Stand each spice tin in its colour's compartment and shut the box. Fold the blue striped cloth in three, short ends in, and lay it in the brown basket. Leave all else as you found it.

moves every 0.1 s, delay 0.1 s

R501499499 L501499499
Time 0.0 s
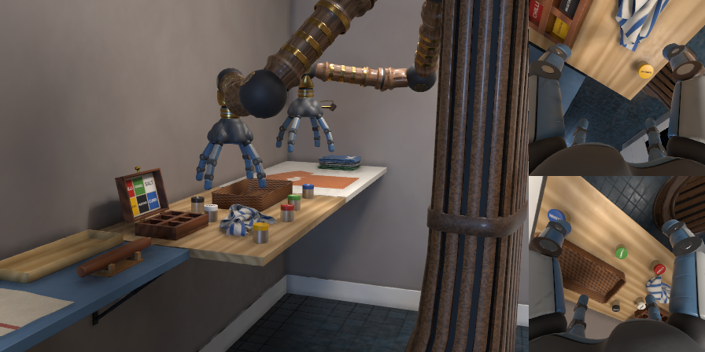C510 R538569836500600500449500414195t500390679i609500679m500609679r391500679e642503826 L476580706500600500551500586195t500610679i610500679m500390679r390500679e501515604

B502496503
B506486510
L500500500 B511472518
B516461526
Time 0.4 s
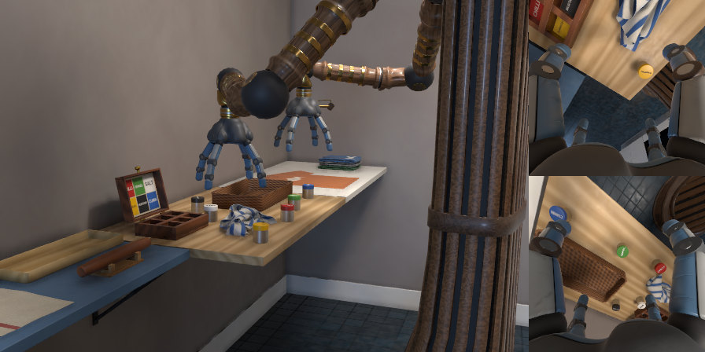C510 R535568838500600500451500413195t500390679i609500679m500609679r391500679e641503828 L476580706500600500549500587195t500610679i610500679m500390679r390500679e502515606

B520454531
B521451533
B520452532
B518458528
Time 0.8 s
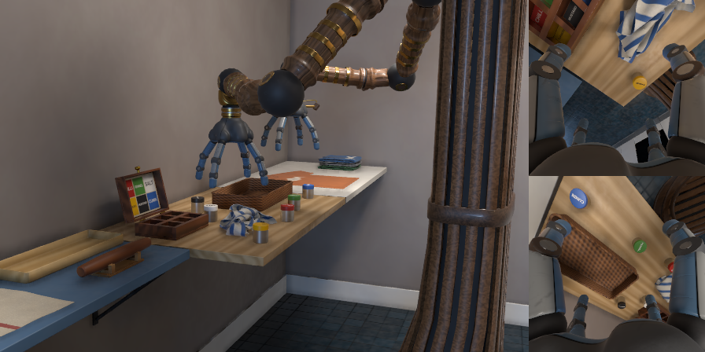C510 R523569853500600500460500409195t500390679i609500679m500609679r391500679e629503850 L477580716500600500541500591195t500610679i610500679m500390679r390500679e511515616

B514469521
B508482513
hold
hold
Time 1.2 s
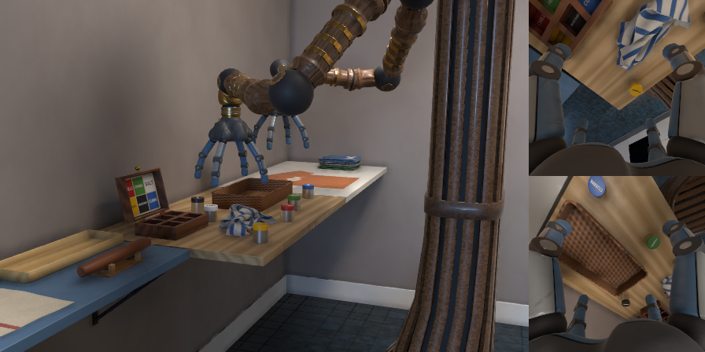C510 R515569860500600499465500406195t500390679i609500679m500609679r391500679e619503866 L476580721500600499535500594195t500610679i610500679m500390679r390500679e518515624

hold
hold
hold
hold
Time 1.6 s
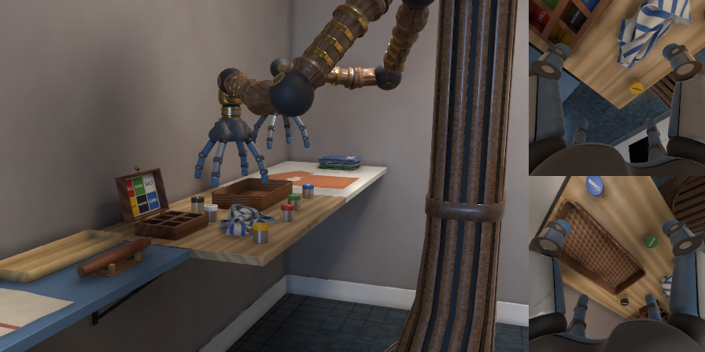C510 R515568858500600500465500406195t500390679i609500679m500609679r391500679e619503866 L476580719500600500535500594195t500610679i610500679m500390679r390500679e518515624

hold
hold
hold
R501498497
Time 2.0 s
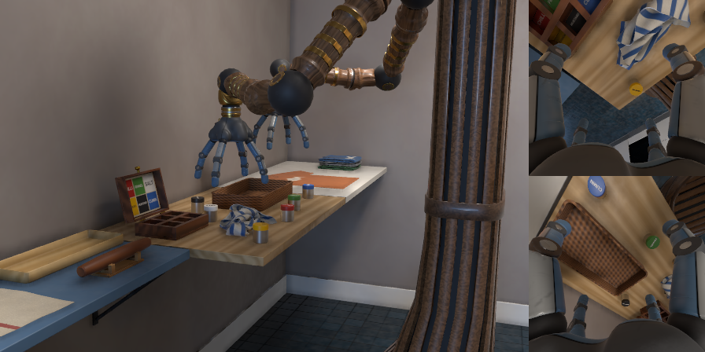C510 R515569860500600500465500406195t500390679i609500679m500609679r391500679e620503866 L476580720500600500535500593195t500610679i610500679m500390679r390500679e518515624

R502499496500502500500t500504500i496500500m500496500r504500500 L502499498500502500500t500496500i495500500m500505500r505500500
R504499492500506501500t500510500i490500500m500490500r510500500 L506497497500506500500t500490500i490500500m500510500r510500500
R507499486500510502500t500511500i489500500m500489500r511500500 L511494495500510500500t500489500i488500500m500512500r512500500
R510499480500514502500t500509500i489500500m500489500r511500500 L516492493500514500500t500491500i489500500m500511500r511500500
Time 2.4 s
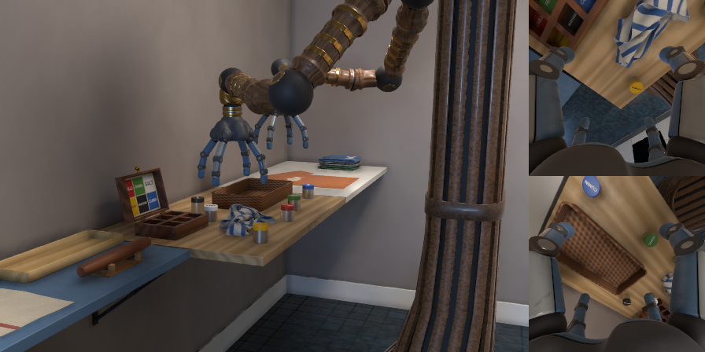C510 R516569857499600500459499409184t500398679i602500679m500602679r398500679e620505865 L478579719500600500541500591184t500602679i602500679m500398679r398500679e518514623

R512499476500517502500t500506500i489500500m500489500r511500500 L519491492500517500500t500494500i489500500m500511500r511500500
R513499475500517503500t500505500i489500500m500489500r511500500 L519491492500518500500t500494500i489500500m500511500r511500500e494488487
R512499476500517503500t500506500i489500500m500489500r511500500 L518491492500517500500t500494500i489500500m500511500r511500500e493486488
R511500476500518502500t500507500i489500500m500489500r511500500 L518491493500517499500t500493500i489500500m500511500r511500500e494487489
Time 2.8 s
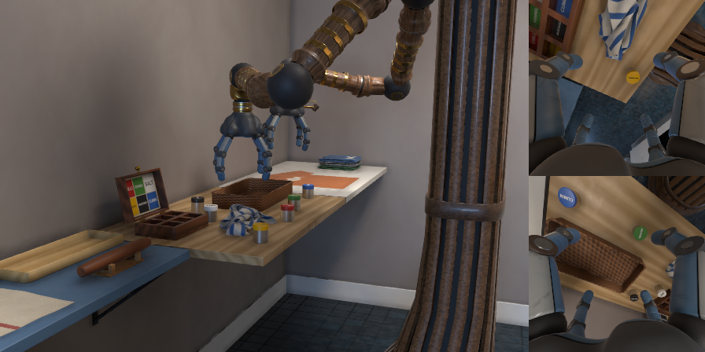C510 R521568847495600500438497422161t500407679i588500679m500588679r412500679e627513858 L485576716499600500563501578160t500592679i587500679m500413679r413500679e517510617

R511500476500518502500t500508500i489500500m500489500r511500500 L518491493500517499500t500492500i489500500m500511500r511500500e495488489
R511500476500517502500t500508500i489500500m500489500r511500500e509515482 L518490492500518499500t500492500i489500500m500511500r511500500
R512499476500517502500t500509500i489500500m500489500r511500500e509507491 L518490492500518499500t500491500i488500500m500512500r512500500
R512499477500516502500t500509500i489500500m500489500r511500500e508501498 L517491493500516500500t500491500i488500500m500512500r512500500
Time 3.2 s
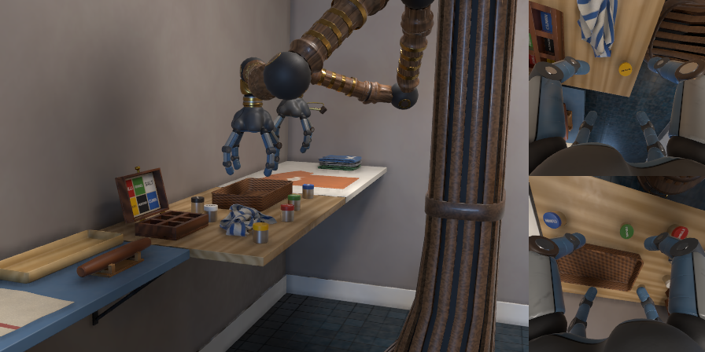C510 R525568837491600502419494442137t500418679i574500679m500574679r426500679e632521848 L493571713500600500582500558136t500582679i574500679m500426679r426500679e515505612

R511499480500514502500t500509500i488500500m500488500r512500500e506499501 L516492494500514500500t500491500i488500500m500512500r512500500
R508500485500511501500t500509500i488500500m500488500r512500500e503499501 L513494495500511499500t500491500i488500500m500512500r512500500
R505500490500507501500t500510500i488500500m500488500r512500500e501499501 L508496496500507499500t500489500i488500500m500512500r512500500
R503500494499503500500t500512500i488500500m500488500r512500500e499499501 Lt500488500i489500500m500511500r511500500
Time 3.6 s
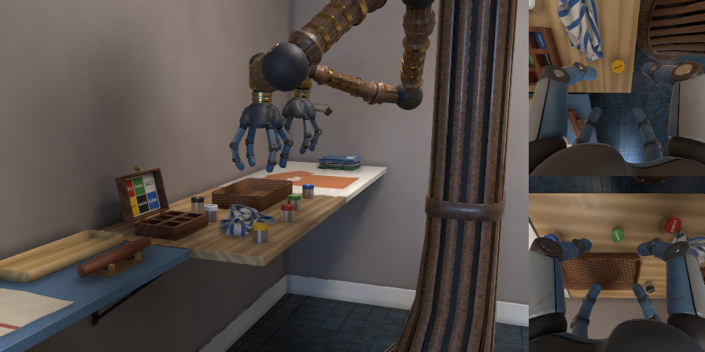C510 R529568829489599505409492459111t500430679i560500679m500560679r440500679e636521848 L499569711499600501591500541109t500570679i559500679m500441679r441500679e513500608

Rt500512500i494500500m500494500r506500500 L501500500500501500500t500488500i494500500m500506500r506500500
R501499500t500512500i495500500m500496500r505500500 L501500500t500487500i496500500m500504500r504500500
Rt500502499i495500499m500495499r504500499 Lt500497499i495500499m500505499r505500499
Rt500509497i484500495m500483495r516500495 Lt500491497i484500495m500516495r516500495
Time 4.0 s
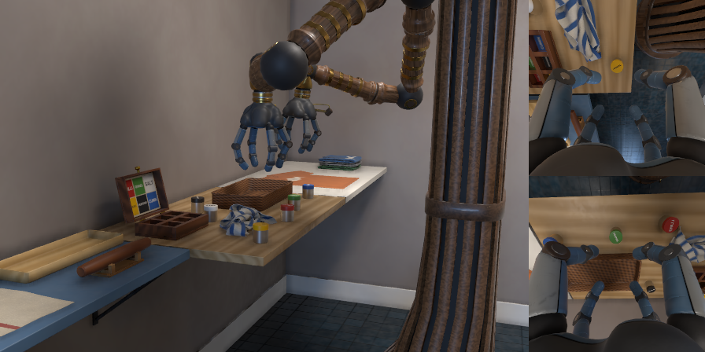C510 R529568829489599504408492461087t500445679i551500679m500551679r449500679e637521848 L499569711500600500592500539085t500554679i550500679m500450679r450500679e513499607

Rt500505500i500500499m500499500r500500499 Lt500496500i501500500m500499500r499500500
R502499499t500503501i505500501m500505501r496500501 L502498499t500492499i494500498m500506498r506500498
R502498499t500501501m500508502 Lt500500501i508500502m500492502r492500502
L501499500
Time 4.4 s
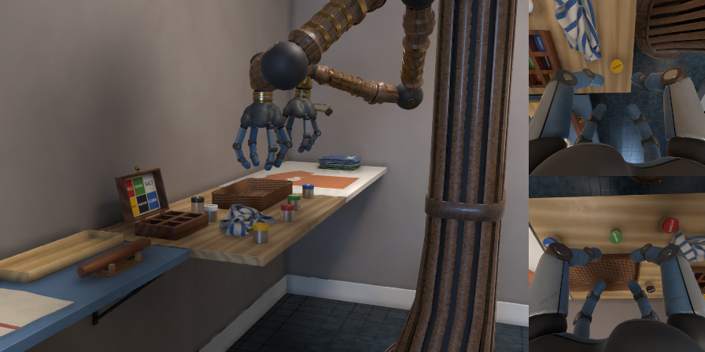C510 R530568828489599504408492461079t500449679i548500678m500548678r452500678e637521848 L500568711500600501592500539071t500547678i543500677m500457677r457500677e513499607

hold
R501500500
hold
R501502500 L501502499
R501507499e498508500 L501507499e499508502
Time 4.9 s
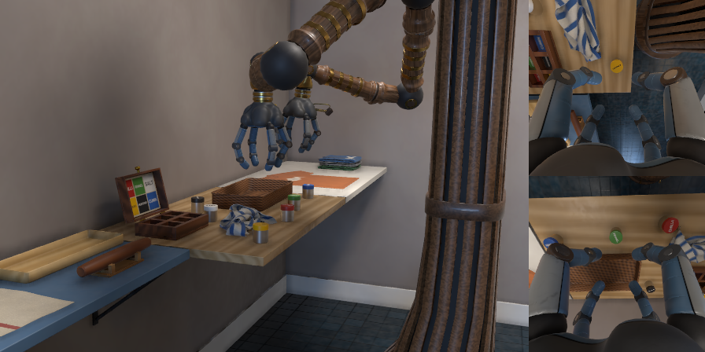C510 R530568828489599504408492461079t500450679i550500679m500549679r451500679e637521848 L499568711500600500592500539079t500549679i549500679m500451679r450500679e513499607

R501513499e498516500 L501514499e498515502
R501519499e498520500 L501519500e498520502
R501523500e499520500 L501523500e500522502
R501525500e500521499 L501525500e501523502
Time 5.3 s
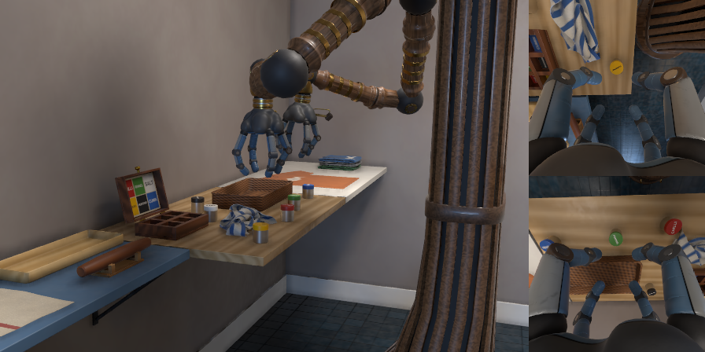C510 R530574828489599504409492461079t500450679i550500679m500549679r451500679e637526848 L499574711500600500592500539079t500549679i550500679m500450679r450500679e513504607

R501522499e499521499 L501522499e500521501
R501519499e498520500 L501519499500500500500e499520501
R501519499e498520500 L501519499e499520501
R501518500e498520500 L501518500e499520501
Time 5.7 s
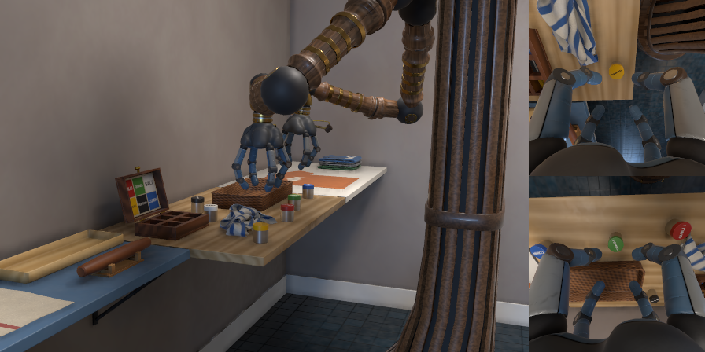C510 R530584828489599504409492461079t500450679i550500679m500549679r451500679e637535848 L499584711500600500592500539079t500549679i550500679m500450679r450500679e513514607

R501519500e498520500 L501519500e499520501
R501519499e499520501 L501519500e499520501
R501519499e498520501 L501519499e499520501
R501520500e498521500 L501520499e499520501
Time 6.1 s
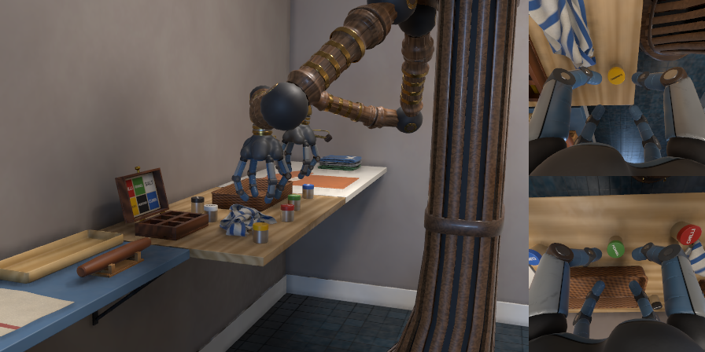C510 R530593828489599504408492461079t500450679i550500679m500549679r451500679e637544848 L500593711500600500592500539079t500549679i550500679m500450679r450500679e513523607

R501520500e499521500 L501520500e499521501
R501520499e499521500 L501520500e499521501
R501519499e498520500 L501519500e499521501
R501517500e498520501 L501517499e499520501
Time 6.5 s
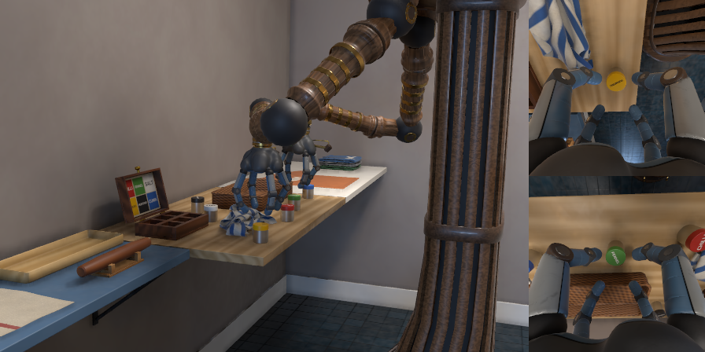C510 R530602828489599504409492461079t500450679i550500679m500549679r451500679e637553848 L500602711500600500592500539079t500549679i550500679m500450679r450500679e513532607

R501513500e497519502 L501513499e497518501
R501507499e497512501 L501507499e498511501
hold
hold
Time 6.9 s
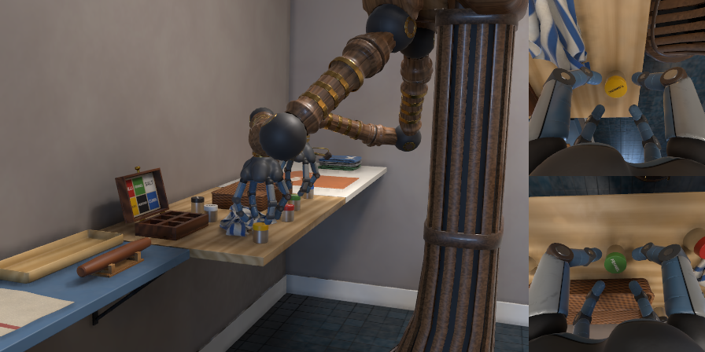C510 R530608828489599504409492461079t500450679i550500679m500549679r451500679e637561848 L500608711500600500592500539079t500549679i550500679m500450679r450500679e513539607

R501500500
hold
hold
L500508502t500495500i495500500m500505500r505500500
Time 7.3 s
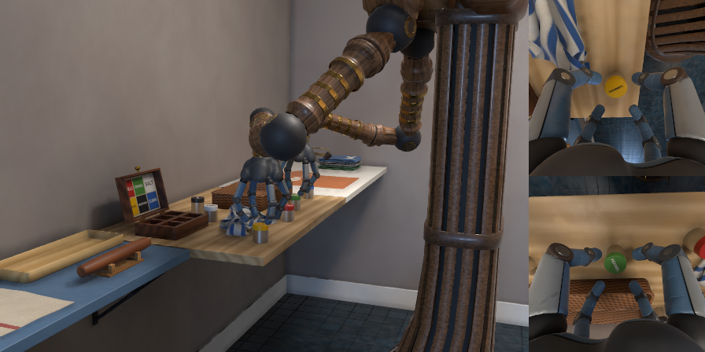C510 R530608828489599504408492461079t500450679i550500679m500549679r451500679e637560848 L500608711500600500592500539079t500549679i550500679m500450679r450500679e513539607

L499516503t500490500i490500500m500510500r510500500
L499517502t500489500i489500500m500511500r511500500
L500514501500500500500t500489500i489500500m500512500r511500500
L501508500t500489500i488500500m500512500r512500500
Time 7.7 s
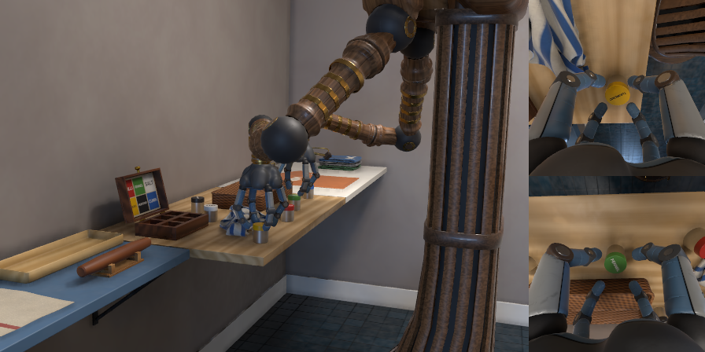C510 R530608828489599504408492461079t500450679i550500679m500549679r451500679e637560848 L499614712500600500592500539059t500539679i540500679m500460679r460500679e514541609

Lt500498500i498500500m500501500r502500500
Lt500497499i494500498m500505498r506500498
Lt500495497i492500496m500509496r509500496
Lt500491497i488500495m500513495r512500495
Li490500496m500511496
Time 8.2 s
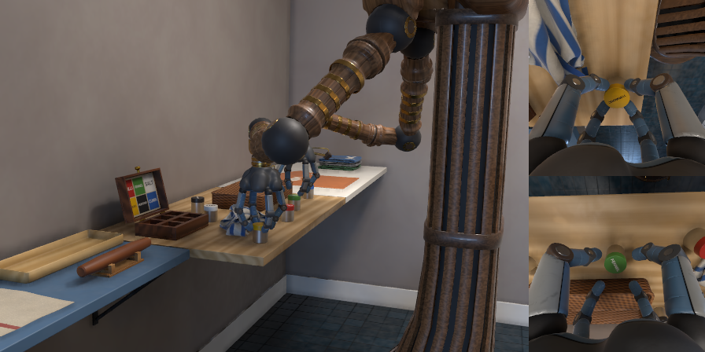C510 R530608828489599504409492461079t500450679i550500679m500549679r451500679e637560848 L499616712500600500592500539044t500532678i532500678m500468678r468500678e514542609

hold
L501497499
L501486499
L500472500e491491500
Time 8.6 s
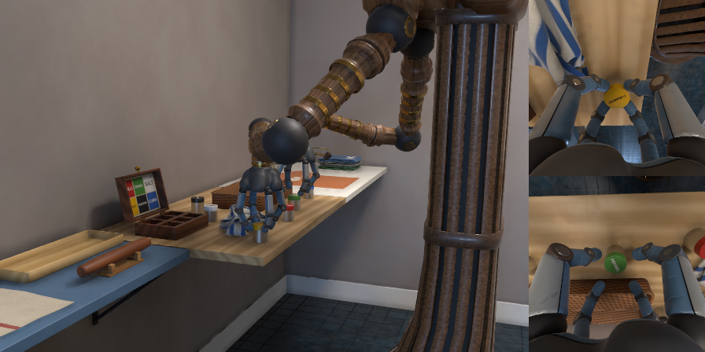C510 R530608828489599504408492461079t500450679i550500679m500549679r451500679e637560848 L499615712500600500592500539043t500531678i531500678m500469678r468500678e514542609

L496460500e486487502
L489456502e484486504
L474467505e481486509
L458482507e479486513
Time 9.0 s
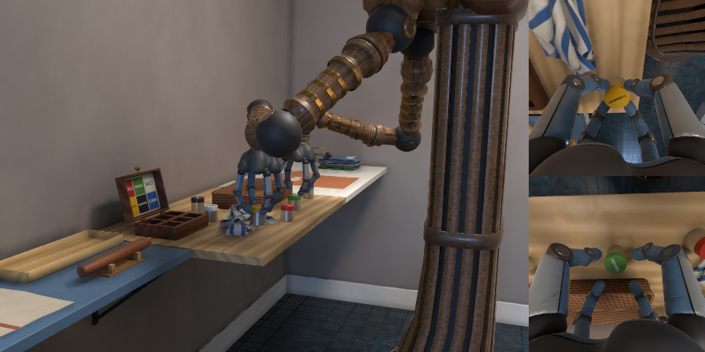C510 R530608828489599504408492461079t500450679i550500679m500549679r451500679e637561848 L497600712500600500592500539043t500531678i531500678m500469678r468500678e510537609

L450493508e480488516
L448497509e481489517
L449499509e482489518
L449499508e482489518
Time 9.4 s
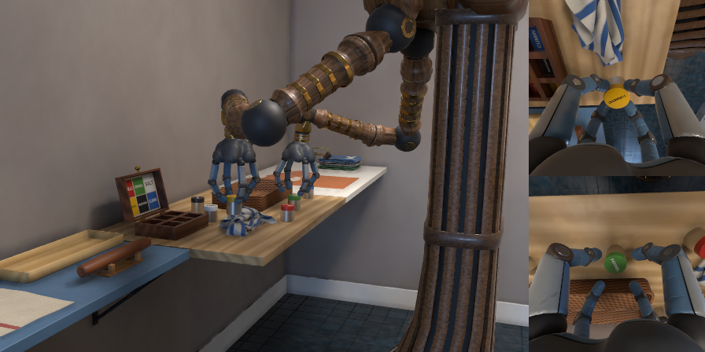C510 R529608828489599504408492461079t500450679i550500679m500549679r451500679e637561848 L476595716501600500592499539043t500531678i531500678m500469678r468500678e501531615

L449499508e482488520
L448499509e482488522
L448499509e482488523
L449501508e483489525
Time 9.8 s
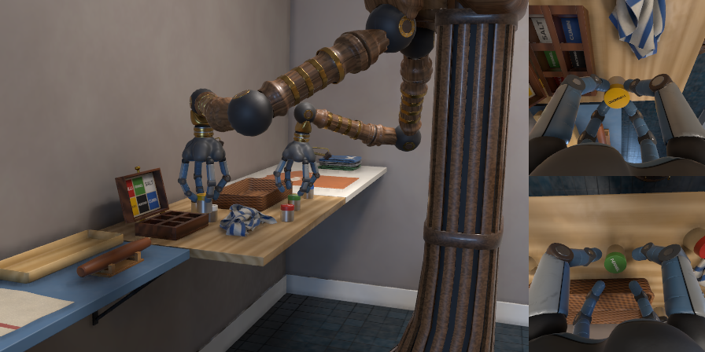C510 R530608828489599504408492461079t500450679i550500679m500549679r451500679e637560848 L453595720501600500592499539043t500531678i531500678m500469678r468500678e493526624

L453506507e485490525
L460513506e489495525
L476518503e495502518
L491519501e500506510
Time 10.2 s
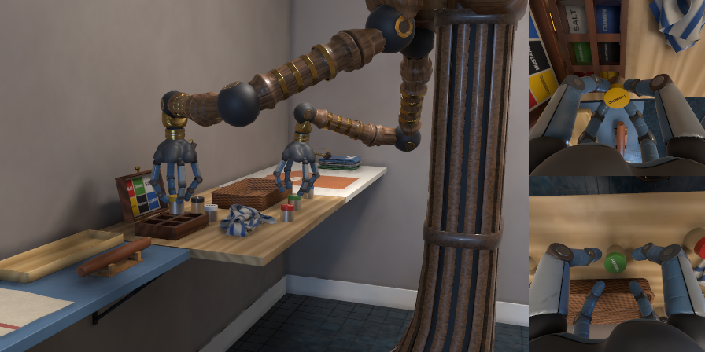C510 R529608828489599504408492461079t500450679i550500679m500549679r451500679e637561848 L433598723502600500592499539043t500531678i531500678m500469678r468500678e486522635

L498513499
hold
hold
hold
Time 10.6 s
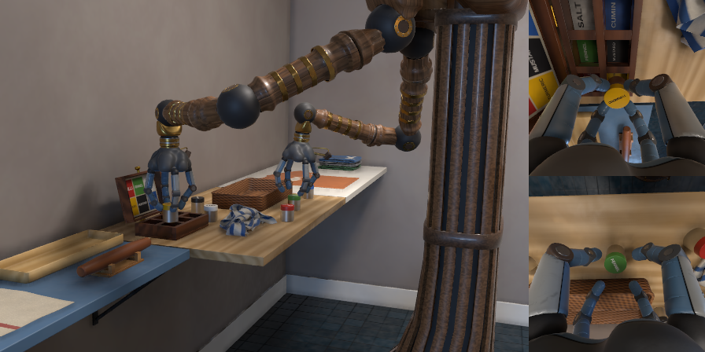C510 R530608828489599504409492461079t500450679i550500679m500549679r451500679e637560848 L430604724500600500592500539043t500531678i531500678m500469678r468500678e487523637

L502506500
L502512500
L502515499
L501515499
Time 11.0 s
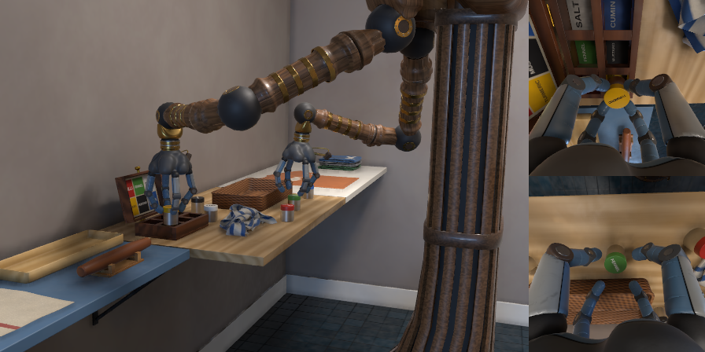C510 R530608828489599504408492461079t500450679i550500679m500549679r451500679e637560848 L430607724500600500592500539043t500531678i531500678m500469678r468500678e487525637

L501514499
L501512499
L501506499
L501501500
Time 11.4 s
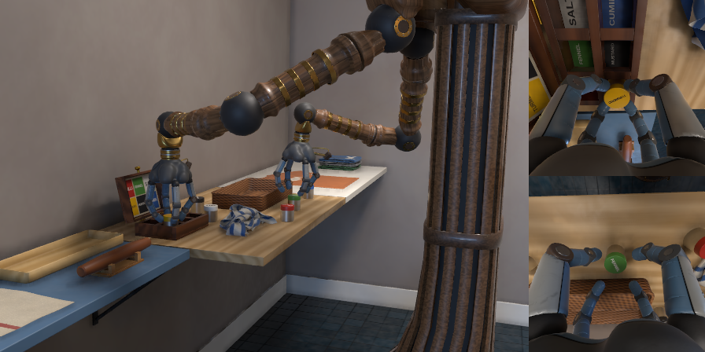C510 R530608828489599504408492461079t500450679i550500679m500549679r451500679e637560848 L430613724500600500592500539043t500531678i531500678m500469678r468500678e489528638

hold
hold
R501507501t500505500i495500500m500495500r505500500 Lt500496498i496501498m500505498r505499498
R500515502t500511500i489500500m500489500r511500500 Lt500500499i499500500m500501500r501500500
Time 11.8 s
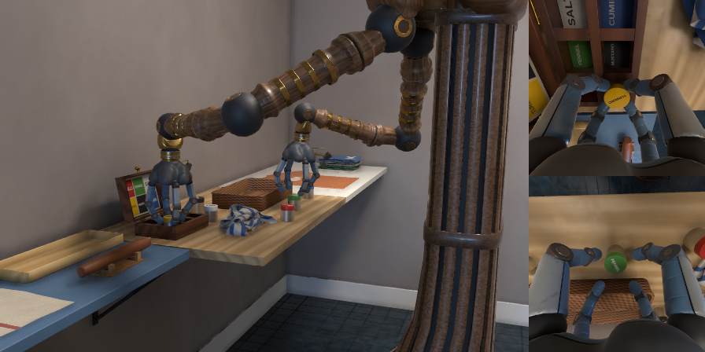C510 R530608829489599504409492461079t500451679i550500679m500549679r451500679e637560848 L430614724500600500592500539043t500531678i531500678m500469678r468500678e489528638

R500517501501500501500t500512500i489500500m500488500r511500500 Lt500501500i501500500m500499500r499500500
R501515500t500512500i488500500m500488500r512500500 Lt500502500i502500500m500499500r498500500
R501508500t500512500i488500500m500488500r512500500 L501499499t500502500i502500500m500498500r498500500
Rt500501499i498500499m500498499r502500499 L501497499t500503500i503500500m500497500r497500500
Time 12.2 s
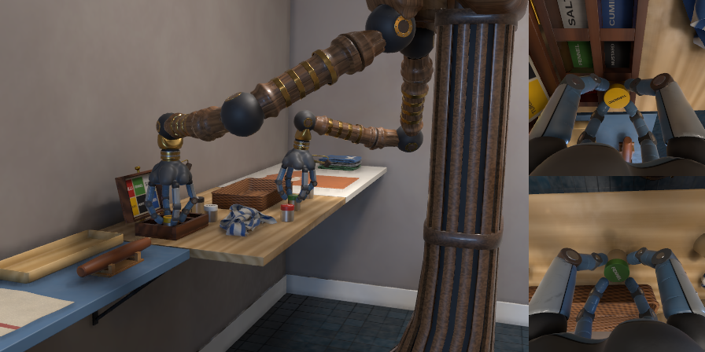C510 R529616829489599505409492460050t500466679i536500679m500535679r464500679e639561847 L430614724500600500592500539047t500533678i533500678m500467678r466500678e489528638

Rt500503498i495500497m500494497r505500497 L501486499t500509500i509500500m500491500r491500500e495492500
Rt500505497i492500496m500490495r508500496 L503475498t500514500i515500500m500486500r486500500e494488495
Rt500507497i490500496m500489495r510500496 L514471490t500513501i513500501m500487501r488500501e501492482
Rm500491497 L526475481501500501500r492500501e509498470
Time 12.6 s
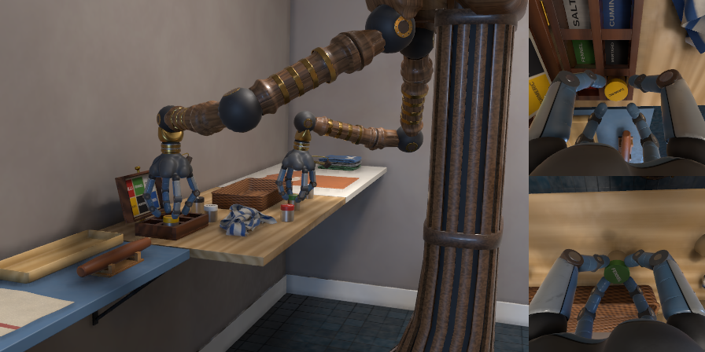C510 R529616829488599505409491460043t500468678i532500677m500531677r469500677e639561847 L431607723500600500592500539069t500545678i544500678m500456678r456500678e488525636

Ri492500497r508500497 L534485473501500502500e518504462
R501496499 L540495469501500502500i502500500e524509461
R501486499m500491496 L542499468501500501500e527510461
R501473499 L542500468500500501500i501500500e528509463
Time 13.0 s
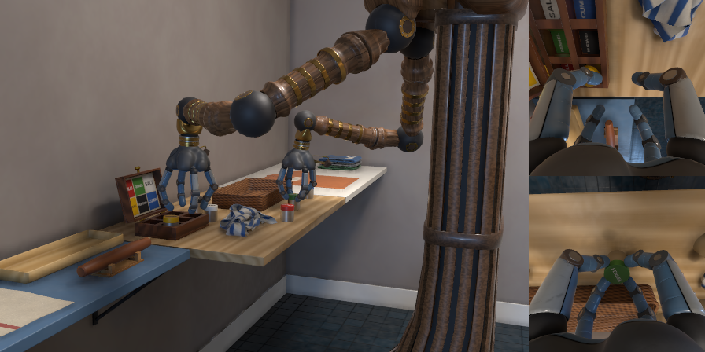C510 R529614829488599505409491460043t500469678i532500677m500531678r469500677e639561847 L446601712496600502592503539079t500550679i549500679m500451679r451500679e495527620

R498461497e483481525 L542500468500500501500e530508464
R493456494e472466541 L542500469501500501500e532507464
R480466484e458476529 L542500469501499501500e534505465
R467481475e447484516 L542500469500500501500e535503467
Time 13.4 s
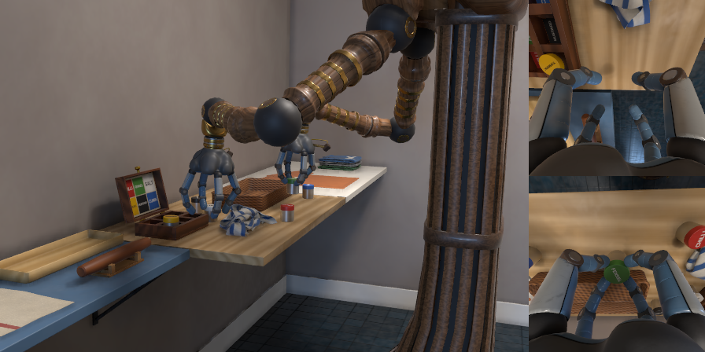C510 R527598827488599506408491461043t500469678i532500677m500531678r469500677e633553857 L464601698492600504592506539079t500550679i550500679m500451679r451500679e510530602

R460492469e440476518 L540500469500500501500e535500469
R459497468e439475514 L537500471500500501500e534498471
R460499468e443487499 L530500478500500501500e527497478
R460499468e448497487 L522500485
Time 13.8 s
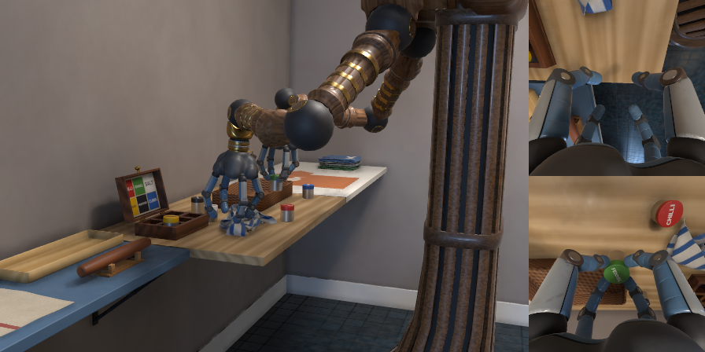C510 R509595814489599506408492461043t500469678i532500677m500531678r469500677e608544864 L480601685489599504592508539079t500550679i550500679m500451679r451500679e526531587

R460500468499500501500e450499482 L512500492
R459500468
R459500469 L501499501500500500500
R460500469
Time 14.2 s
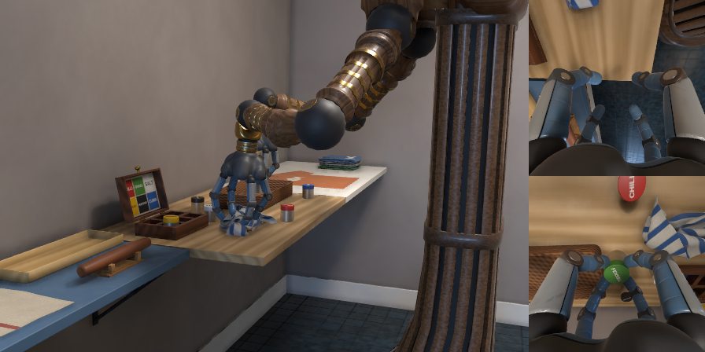C510 R491595800490599505408492461043t500469678i532500677m500531678r469500677e585543857 L484601683489599504592508539079t500550679i550500679m500451679r451500679e532530583

R460499469
R460499469e456489476
R460500469e457487475
R460500469e460487472
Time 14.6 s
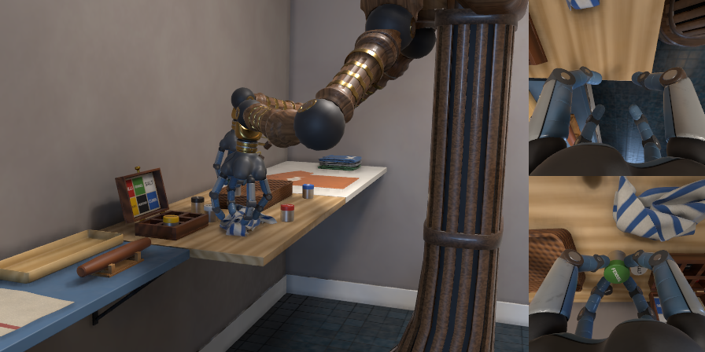C510 R473595786490599505408493461043t500469678i532500677m500531678r469500677e565539846 L484601683489599504591509539079t500550679i550500679m500451679r451500679e532530583

R460499469e462487469
R460499470e463486467
R460500470e464485465
R460499470e466484463
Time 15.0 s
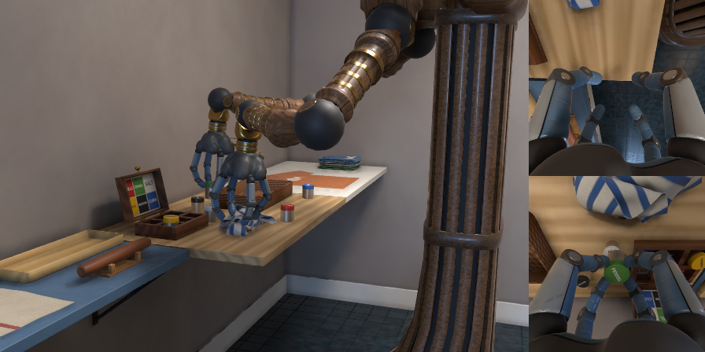C510 R455595771490599505408493461043t500469678i532500677m500531678r469500677e547533833 L484601683489599504591509539079t500550679i550500679m500451679r451500679e532530583

R460499470e468484459 L501499500
R460499470e470486454
R460499470
R461500471
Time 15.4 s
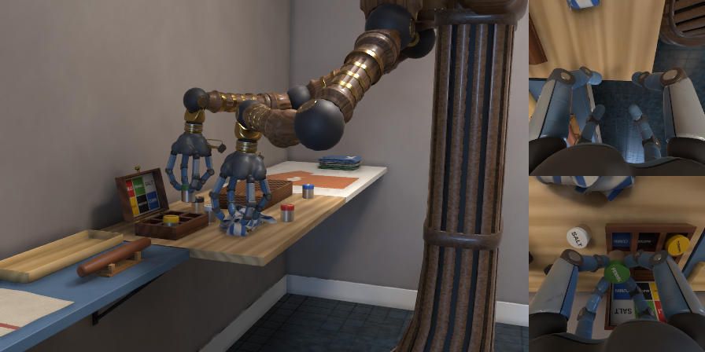C510 R437595757490599505408493461043t500469678i532500677m500531678r469500677e533526814 L484601682489599504591509539079t500550679i550500679m500451679r451500679e532530583

R464506474
R469512478
R481517487
R493519496
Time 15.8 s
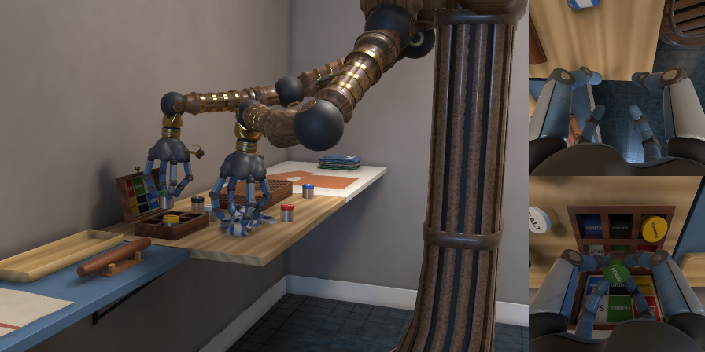C510 R422599745490599505408493461043t500469678i532500677m500531678r469500677e523518791 L484601682489599504591509539079t500550679i550500679m500451679r451500679e532530583

R499513502
R501504504
R502500503
hold
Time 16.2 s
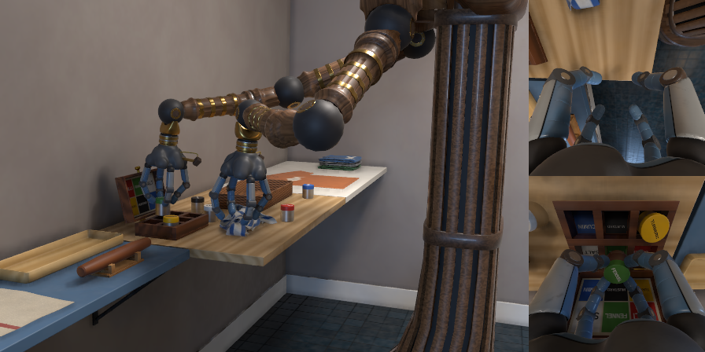C510 R420604745489599505408492461043t500469678i532500677m500531678r469500677e523518786 L484601683489599505592509539079t500550679i550500679m500451679r451500679e531530583

R502499501
hold
R502498502
R502498503
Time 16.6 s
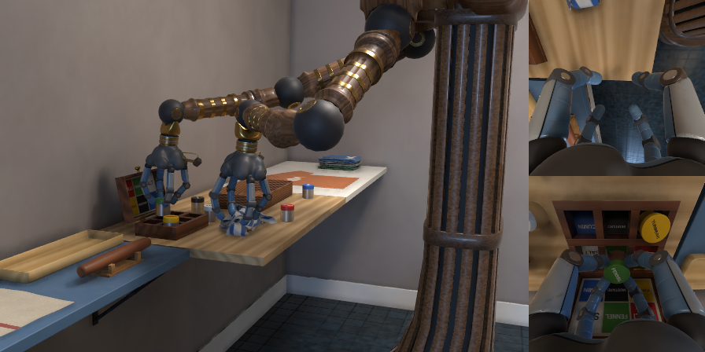C510 R420604745489599505408491461043t500469678i532500677m500531678r469500677e523518786 L484601682489599505591508539079t500550679i550500679m500451679r451500679e532530583

hold
hold
hold
R502505500
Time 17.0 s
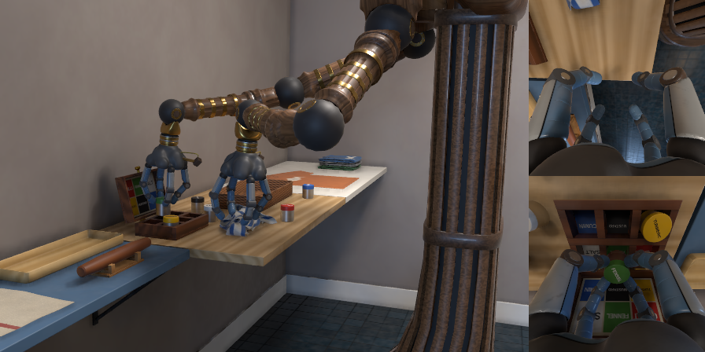C510 R420604746489599505408491461043t500469678i532500677m500531678r469500677e523518787 L484601683489599505591509539079t500550679i550500679m500451679r451500679e532530583

R503511500
R503514500
R501514501i492499497m501492497r508501497
R502514501
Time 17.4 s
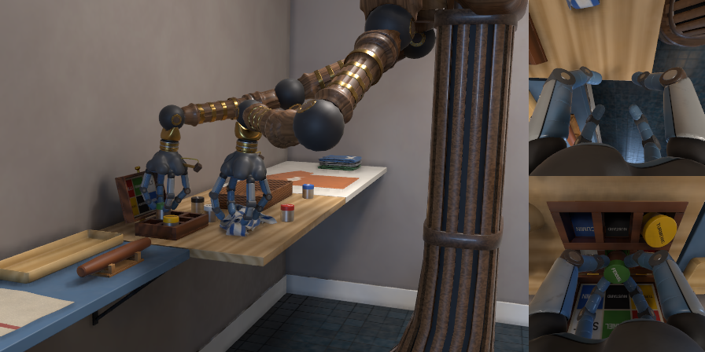C510 R421609746489599505408492461043t500469678i532500677m500531678r469500677e523520784 L484601682489599505591509539079t500550679i550500679m500451679r451500679e532530583

R502512501
R502506501
hold
hold
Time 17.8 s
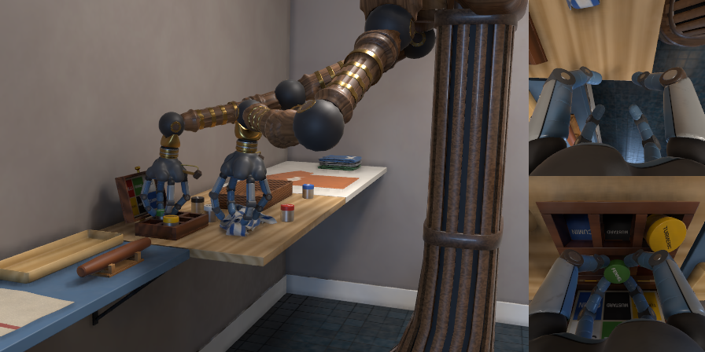C510 R420614746489599505408492461043t500469678i532499677m501531678r469500677e523520781 L484601682489599505591509539079t500550679i550500679m500451679r451500679e532530583

hold
Rt500503499i496500498m500496498r504500498
Rt500499500i499500500m500499500r501500500
Ri501500500m500501500r499500500
Rt500499500i502500500m500502500r498500500
Rt500498500i502500500m500502500r498500500
Rt500497500i503500500m500503500r497500500
Rt500491500i509500500m500510500r491500500
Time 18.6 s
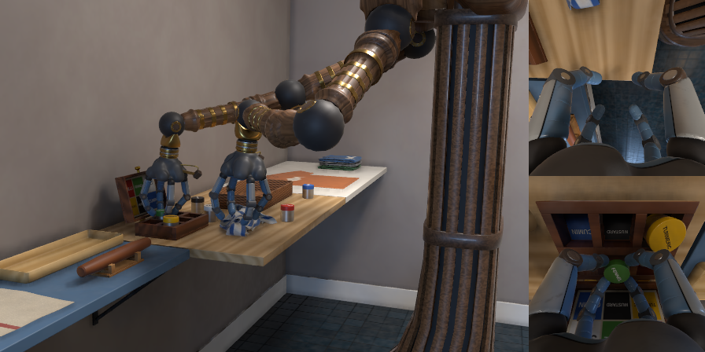C510 R420614746489599505408491461047t500466678i534499678m501533678r467500678e524521781 L484601683489599505591509539079t500550679i550500679m500451679r451500679e532530583

Rt500485501i514500501m499515501r485500501
Rt500484501r487500501
Rt500487501i508501501
Rt500491501i506501501m500503500
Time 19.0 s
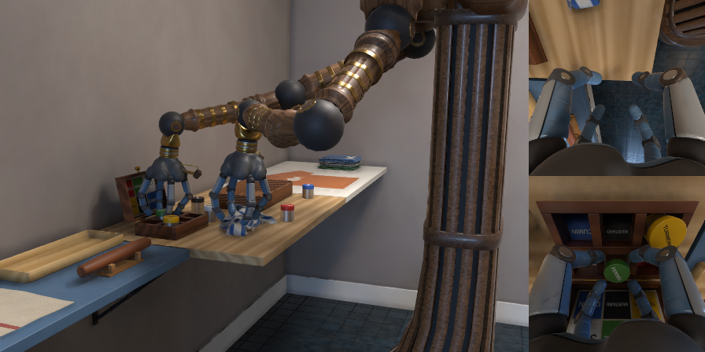C510 R420613746489599505408491461074t500453678i545499678m500546679r454500678e523520781 L484601682489599505591509539079t500550679i550500679m500451679r451500679e532530583

Rt500494501i505501501
Ri505501501m500501500r499500500
Rt500501500i499500499m500497499r503500499
Rt500505499i493500498m500492498r508500498
